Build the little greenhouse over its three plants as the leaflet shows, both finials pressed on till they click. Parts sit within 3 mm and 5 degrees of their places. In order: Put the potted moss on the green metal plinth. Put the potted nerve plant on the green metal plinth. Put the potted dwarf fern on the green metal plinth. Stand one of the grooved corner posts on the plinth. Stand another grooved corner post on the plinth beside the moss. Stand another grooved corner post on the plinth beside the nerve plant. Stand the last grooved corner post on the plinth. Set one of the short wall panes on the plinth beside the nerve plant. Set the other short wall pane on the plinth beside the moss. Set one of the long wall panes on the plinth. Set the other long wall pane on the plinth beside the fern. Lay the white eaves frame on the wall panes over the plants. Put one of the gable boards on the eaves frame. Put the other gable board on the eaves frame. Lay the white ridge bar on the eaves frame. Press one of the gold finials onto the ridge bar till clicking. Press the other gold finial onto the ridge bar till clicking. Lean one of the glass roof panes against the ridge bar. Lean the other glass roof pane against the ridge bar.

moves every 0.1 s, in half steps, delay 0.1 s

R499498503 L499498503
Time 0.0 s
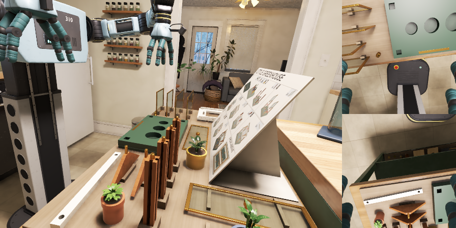C518 R431503355500600500538500593112t519434631i519566631m481566631r481434631e357432341 L496504430500600500462500407112t519566631i519434631m481434631r481566631e473461502

B503498502
B512493508
B525486516
B537480523
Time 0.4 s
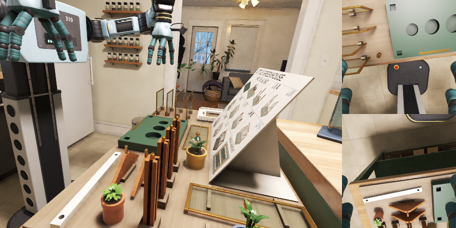C518 R433502354500600500536500593112t519434631i519566631m481566631r481434631e359432339 L497503430500600500463500407112t519566631i519434631m481434631r481566631e473461501

B545476527
L504504494 B549474530
B549474531
B546476529
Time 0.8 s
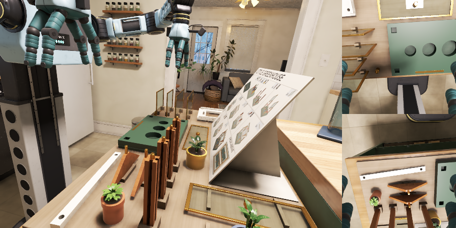C518 R459503341500600500528500596112t519434631i519566631m481566631r481434631e387432320 L516504422500600500472500404112t519566631i519434631m481434631r481566631e485461492

B538480524
B528485517
B515492509
hold
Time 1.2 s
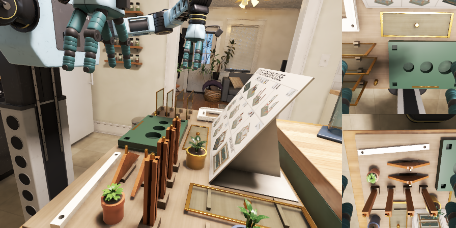C518 R474503336500600500523500597112t519434631i519566631m481566631r481434631e402432311 L527504420500600500477500403112t519566631i519434631m481434631r481566631e492461488

hold
hold
hold
hold
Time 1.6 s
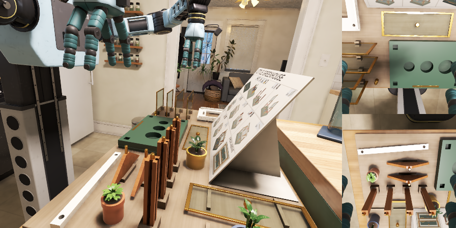C518 R473502337500600500523500597112t519434631i519566631m481566631r481434631e403432311 L525503421500600500477500403112t519566631i519434631m481434631r481566631e492461488

hold
hold
hold
R495498503
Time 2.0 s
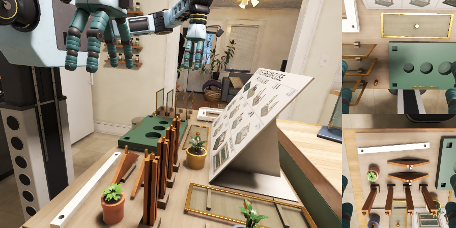C518 R473503336500600500523500597112t519434631i519566631m481566631r481434631e403432311 L526504420500600500477500403112t519566631i519434631m481434631r481566631e492461488

hold
hold
hold
hold
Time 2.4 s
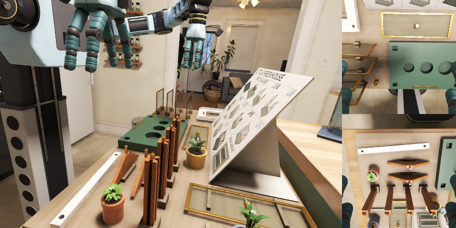C518 R473503336500600500523500597112t519434631i519566631m481566631r481434631e403432311 L526504420500600500477500403112t519566631i519434631m481434631r481566631e492461488

R496498501
R496496493500502498500
R495492478499504496500
R492488461501508494500e472508492
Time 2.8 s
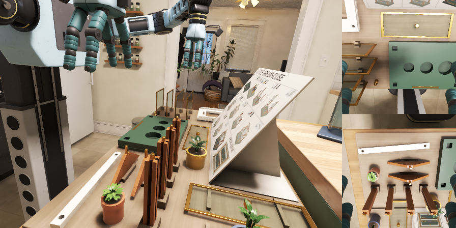C518 R473503336500600500523500597112t519434631i519566631m481566631r481434631e402432311 L526504420500600500477500403112t519566631i519434631m481434631r481566631e492461488

R488484441500512492500e459512490
R481482428502516491500e448520486
R477484417504518489500e439530482
R471488410506518489500e434542479
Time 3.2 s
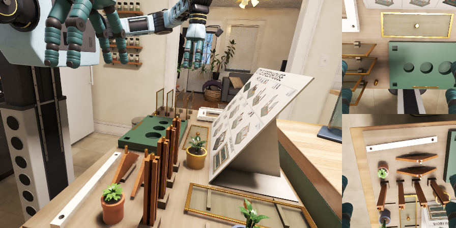C518 R472500326505600501530497595112t519434631i519566631m481566631r481434631e396434309 L526504420500600500477500403112t519566631i519434631m481434631r481566631e492461488

R465498409510516488500
R464510416512514489500e438566476
R466522427516508490500e446578475
R472536443516502490500e460588474
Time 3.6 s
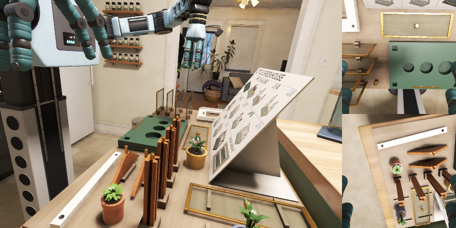C518 R466501310513599508538487592112t519434631i519566631m481566631r481434631e382446304 L526504420500600500477500403112t519566631i519434631m481434631r481566631e492461488

R482548463519496492500e476598472
R497556484517488494500e494606471
R513560503518478496500e522602471
R529558522514470497500e541596471
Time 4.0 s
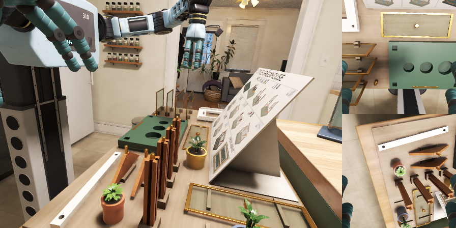C518 R464508306517597518534477591112t519434631i519566631m481566631r481434631e378457301 L526504420500600500477500403112t519566631i519434631m481434631r481566631e492461488

R540552537508462498500e558580476
R548544545500458500500e572566483
R551532549494454501500e581546487 Le498500498
R551522549488454502500e584526491 Le500500498
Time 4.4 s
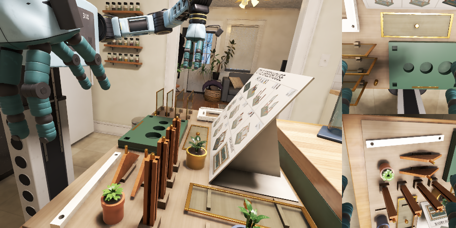C518 R471516311513596526515472595112t519434631i519566631m481566631r481434631e386471297 L526504420500600500477500403112t519566631i519434631m481434631r481566631e492461488

R550510543482454502500e583506497 Le500500498
R546500533478458503500e580490500 Le500502498
R539492522474462503500e572478503 Le500502498
R533486513472468504500e563468507
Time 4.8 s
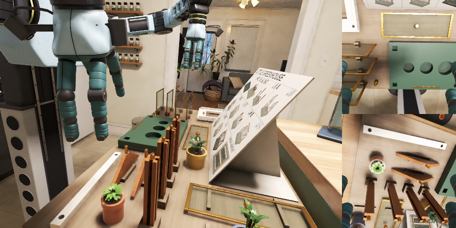C518 R479519317505598520491480598112t519434631i519566631m481566631r481434631e399474296 L526504420500600500477500403112t519566631i519434631m481434631r481566631e492461488

R526484505472472504500e553468507
R520482500474478503500e540466508
R516484497478482503500e532470508
R509486496484488501500
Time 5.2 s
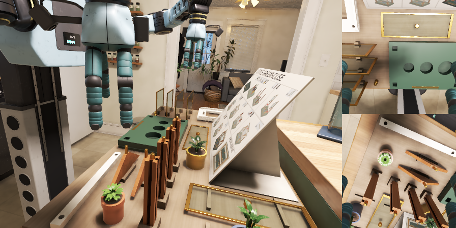C518 R483517317501600506476494597112t519434631i519566631m481566631r481434631e408469297 L526504420500600500477500403112t519566631i519434631m481434631r481566631e492461488

R505490497
hold
R500496502498498500500
R498498502
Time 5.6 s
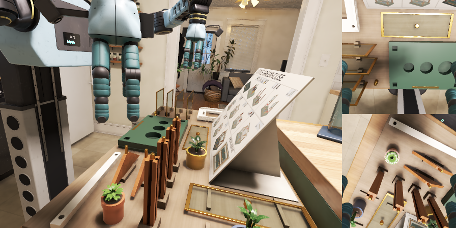C518 R485515316500600501472499596112t519434631i519566631m481566631r481434631e410466298 L526504420500600500477500403112t519566631i519434631m481434631r481566631e492461488

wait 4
R497498505
R495498505
hold
hold
